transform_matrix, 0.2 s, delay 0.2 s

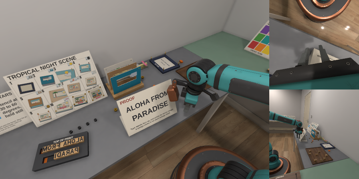R 421 17 84, 0 2 -100, -50 87 1, 33. Base. Camera 253 432 632, 57 -37 -73, -59 -80 -6
matrix: -0.867 -0.498 -0.003 0.421 -0.498 0.867 0.015 0.017 -0.005 0.015 -1.000 0.084; gripper: 0.033
base: 0.000 0.000 0.000

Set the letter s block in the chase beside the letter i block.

matrix: -0.542 -0.841 -0.004 0.428 -0.841 0.542 0.000 -0.113 0.002 0.003 -1.000 0.085
